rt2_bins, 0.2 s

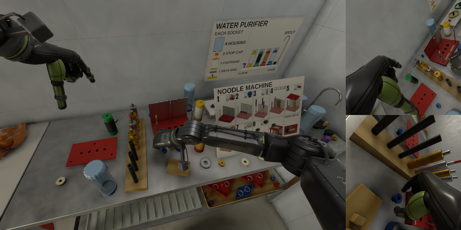R 471 54 853, 34 -3 -94, 10 100 1, 24, tips 15 20 125, 15 73 125, 6 43 74, -10 40 66, -21 39 60. L 422 262 1182, 0 -1 -100, -98 18 0, 72, tips 15 12 123, 15 -105 124, 6 -44 75, -10 -40 67, -21 -39 60. Base. Head 2 44. Camera 106 5 1403, 72 2 -69, 4 -100 0

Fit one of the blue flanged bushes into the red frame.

0 128 128 123 128 128 128 192 128 128 128 128 128 128 128 128 128 128 128 128 128 128 128 128 128 128 128 128 128 65 128 128 128 128 128 128 128 128 128 128 128 128 128 128 128 128 128 128 128 128
